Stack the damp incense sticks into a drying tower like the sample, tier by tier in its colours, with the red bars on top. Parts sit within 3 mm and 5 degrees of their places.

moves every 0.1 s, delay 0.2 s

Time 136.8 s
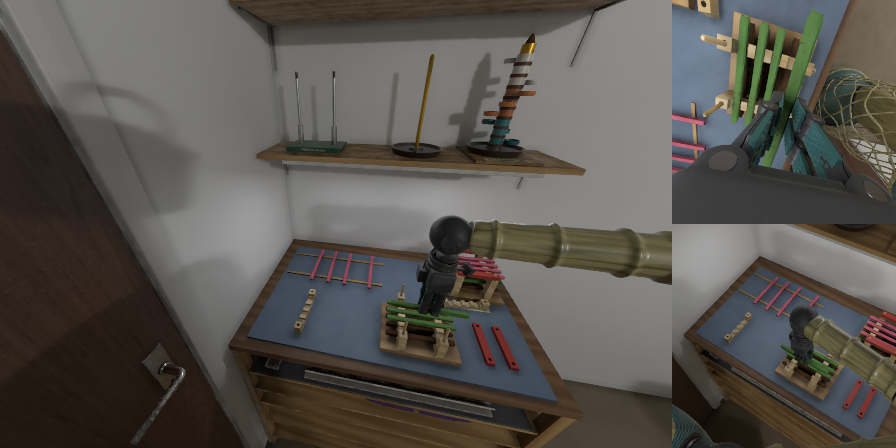C530 R563628353500600500480500402013e669555297

R499503499
hold
hold
hold
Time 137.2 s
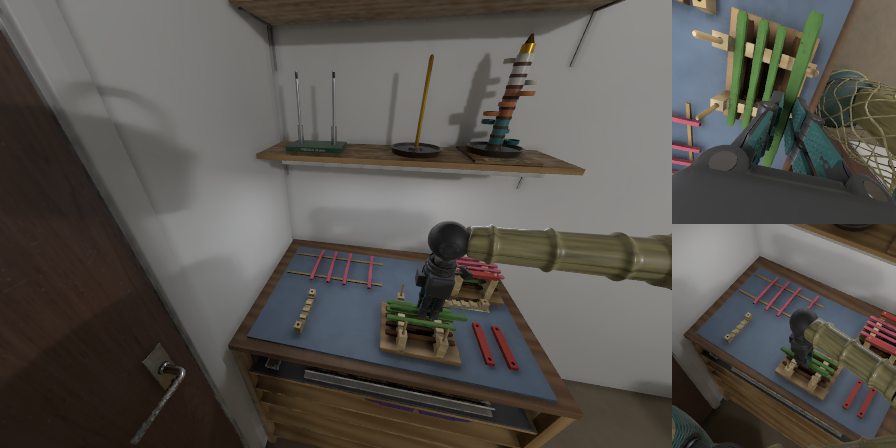C530 R563631353500600500481500402013e669556298

R499507500
R499516501
R500527501
R500534500
R499533499
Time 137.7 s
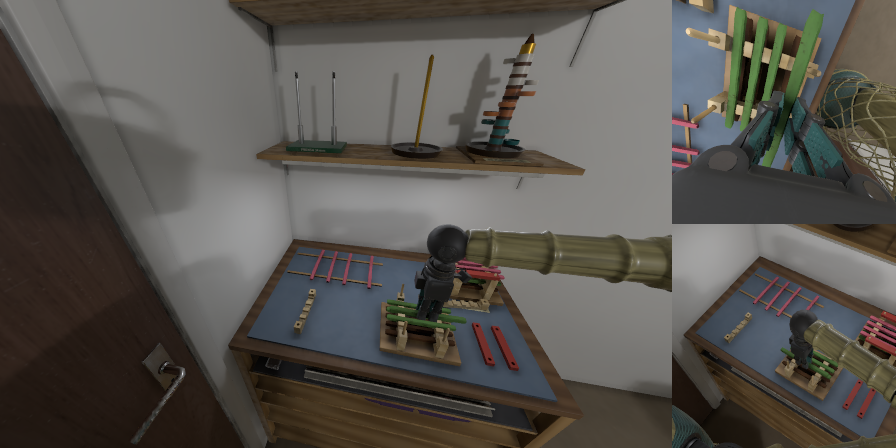C530 R563634353500600500481500402013e669557299

R499526500e499510506
R499518500
R500513499
R500508500
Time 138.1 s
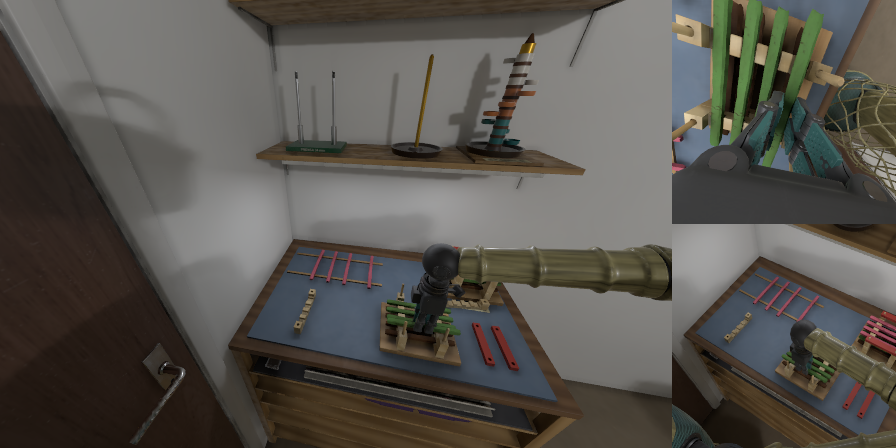C530 R563648353500600500481500402013e668560301

R499505500
R499502500
hold
hold
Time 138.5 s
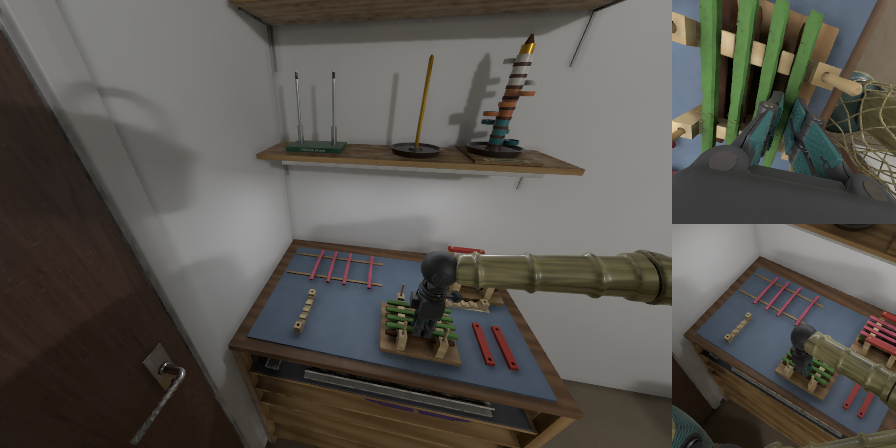C530 R563652353500600500480500402013e668562302

R500500499500500500504
hold
R499499500
R499499500
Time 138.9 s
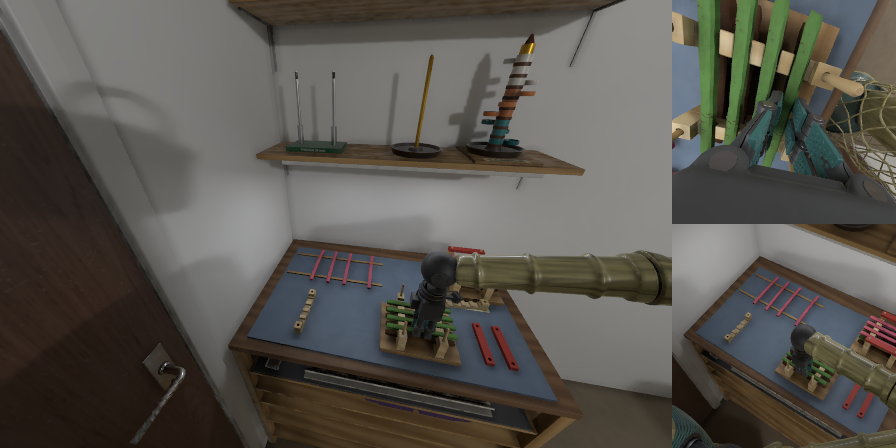C530 R563652353500600500480500402018e668562302

hold
hold
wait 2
R499490500
R499478500
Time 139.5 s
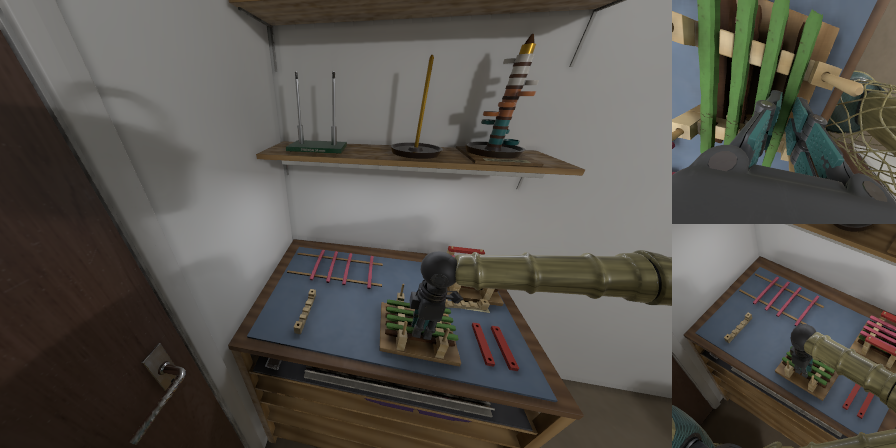C530 R563652353500600500481500402018e668562302

R500464499
R501455500500499500522e504491489
R510455507500498500500e507495485
R522463515e509500482
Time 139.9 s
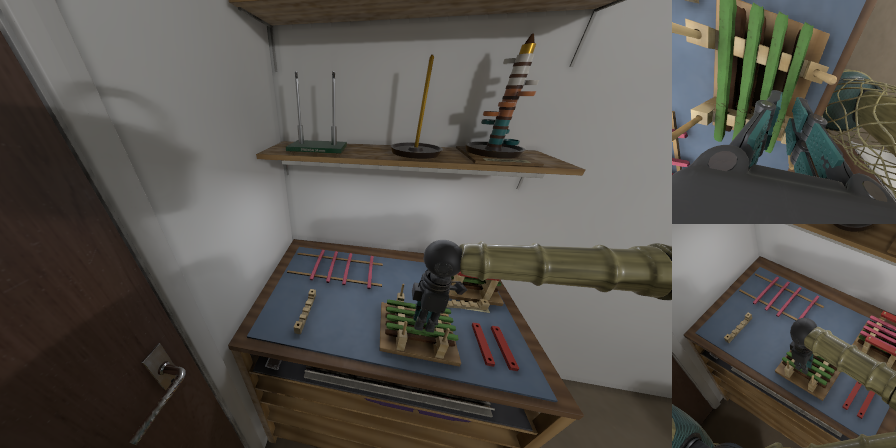C530 R563641353500600500481500402018e668559300

R534476522499498500500e511507480
R541486526
R544494528500498499500
R544500529500498499500
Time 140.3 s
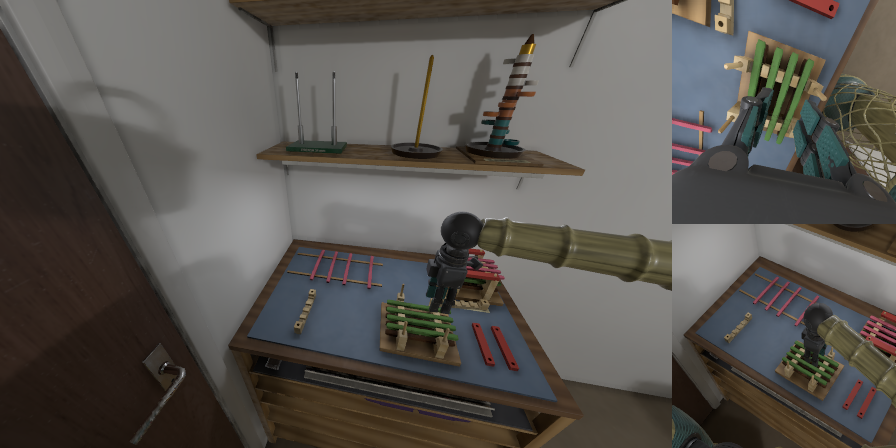C530 R574627361499600500484500401040e672559293

R544506528500498499500
R543511528
R541518527501498500500
R539526525
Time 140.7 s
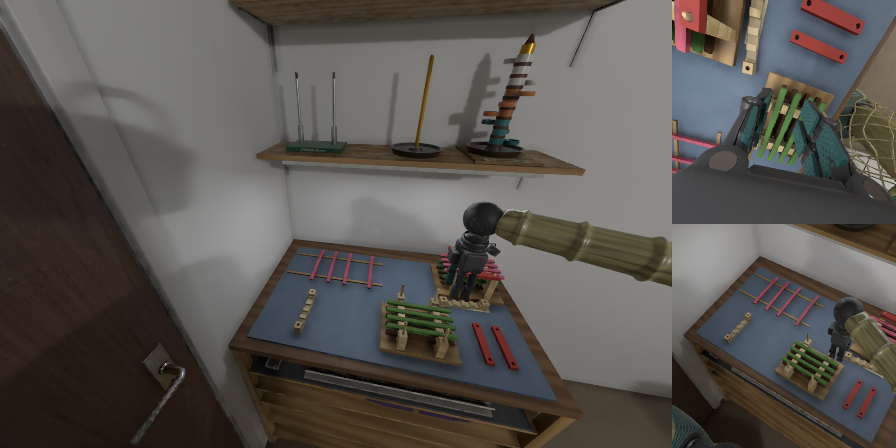C530 R593628373500600499486499401040e676564286

R532535521500498499500
R525541517500498499500e500511504
R515541511501498499500e499510505
R508537505e499507504
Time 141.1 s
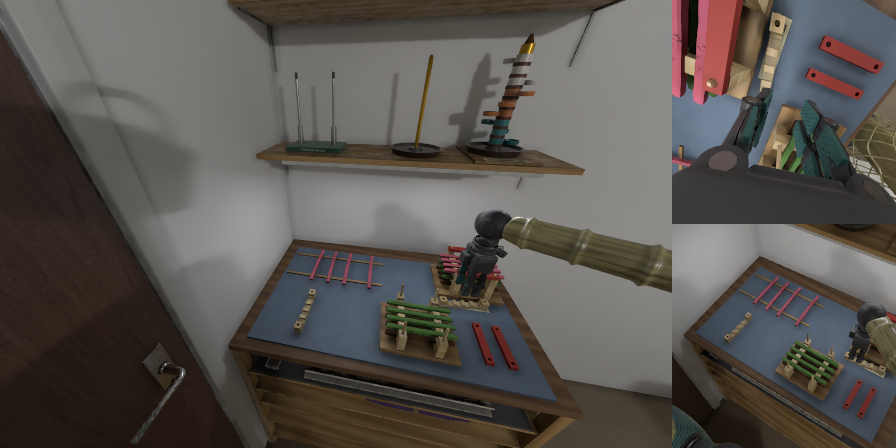C530 R608640383499600499489499401040e677567285

R503527501
R500519500
R499511500
R499507500
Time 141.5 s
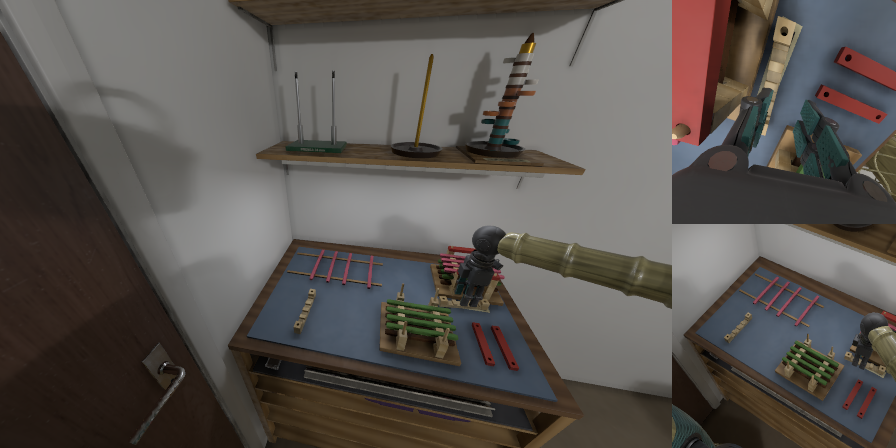C530 R611654385500600500491500400040e676570286

hold
R500501499
hold
hold
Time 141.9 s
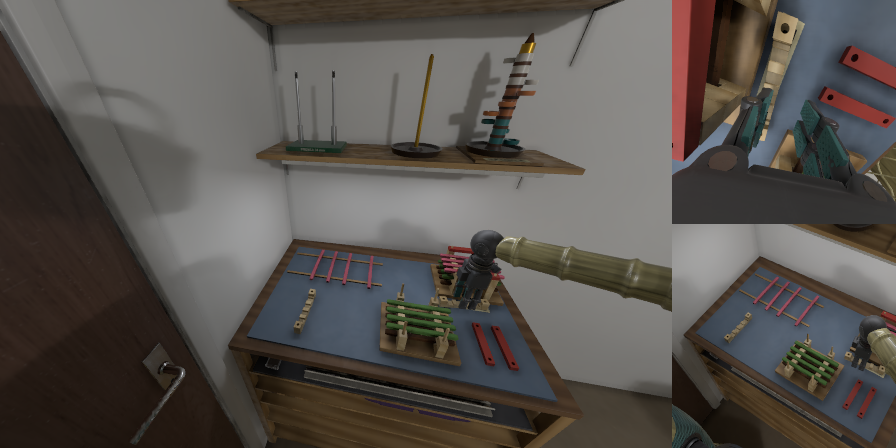C530 R611656385500600500491500400040e676570287

R499506501500499500500
R500513501
R500516501
R500513500
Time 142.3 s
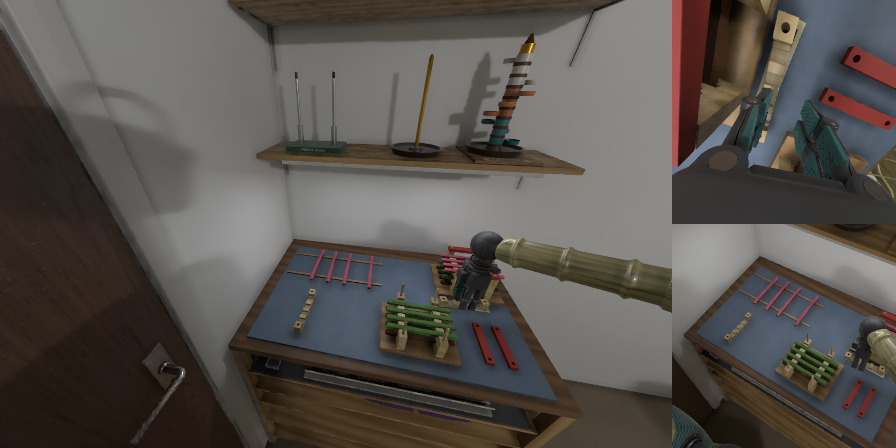C530 R612658386500600500492500400040e676571287

R499509500
R499506499
R499503496
R499503492
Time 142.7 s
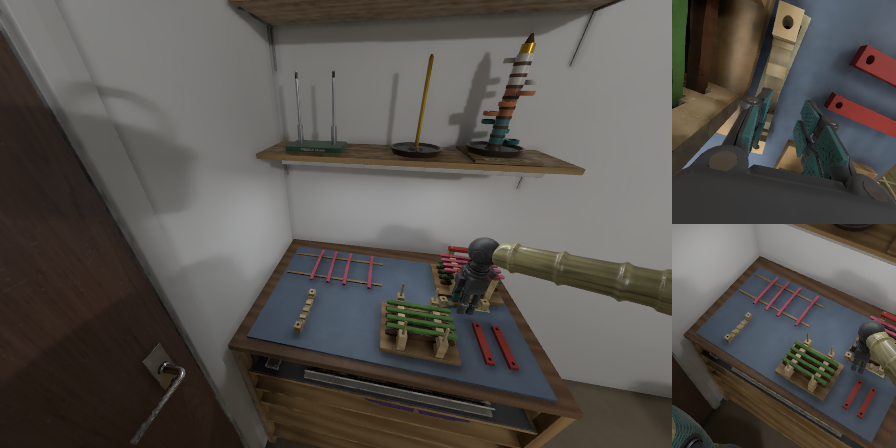C530 R612663386500600500492500400039e676571289

R499503487
R498503484
R498503486
R499502489
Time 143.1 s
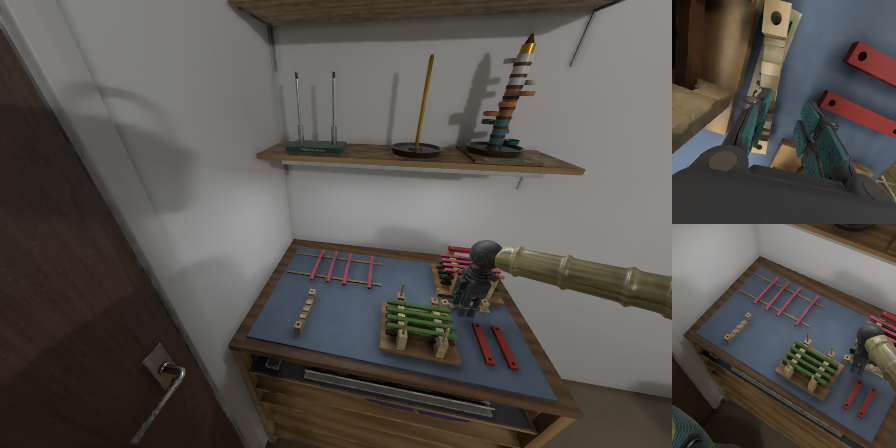C530 R611663382500600501492501400040e677572286

R499498494
R499493498
R502488503
R505486507499500500493
